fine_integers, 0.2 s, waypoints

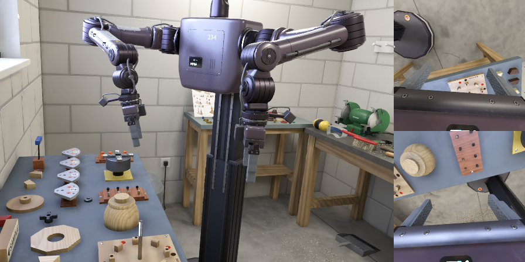R 405 -60 229, -10 20 -97, -74 -67 -6, 110. L 439 381 252, 0 0 -100, 84 54 0, 110. Base. Camera 1192 745 552, -79 -56 -25, -59 80 7
40533,-6045,22934,-27296,12083,2660,11000,43909,38124,25216,15043,27563,67,11000,0,0,0

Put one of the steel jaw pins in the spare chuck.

41663,-7572,22802,-28640,10912,1417,11000,43924,38074,25251,15043,27557,66,11000,7,1,2
